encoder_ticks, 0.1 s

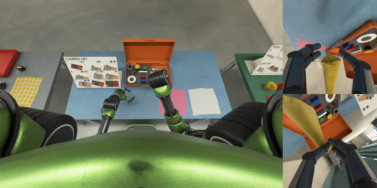R joints -30 -7 134 -37 -106 -44, 490 -86 346, 75 23 -62, 11 88 47, 0, tips 0 -4 146, 12 3 147, -12 6 148. L joints -10 -29 115 5 -29 -133, 399 86 140, 30 -59 -75, 91 41 3, 46, tips 0 32 146, 12 -31 147, -12 -31 147. Torso joints 823. Base. Head 0 69. Camera 87 0 953, 36 0 -93, 0 -100 0
1706,1971,3576,1622,841,1553,0,0,-4,146,12,3,147,-12,6,148,1934,1719,3352,2103,1714,530,46,0,32,146,12,-31,147,-12,-31,147,823,0,0,2048,2048,2829

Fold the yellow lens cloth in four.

1690,1980,3570,1574,843,1474,0,0,11,138,12,-8,141,-12,-8,142,1912,1714,3333,2086,1758,595,46,0,33,145,12,-32,147,-12,-31,147,823,0,0,2048,2048,2828
